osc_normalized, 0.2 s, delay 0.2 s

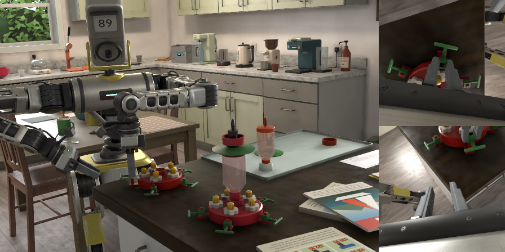R 323 -131 32, 17 80 -57, 98 -20 0, 31. L 424 -39 51, 0 0 -100, -97 23 0, 15. Base. Camera 1742 -346 486, -91 34 -22, 36 93 -5

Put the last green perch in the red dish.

[0.000, 0.000, 0.000, 0.000, 0.000, 0.000, 0.43, 0.007, -0.003, -0.038, 0.000, 0.000, 0.000, 0.88, 0.000, 0.000, 0.000]
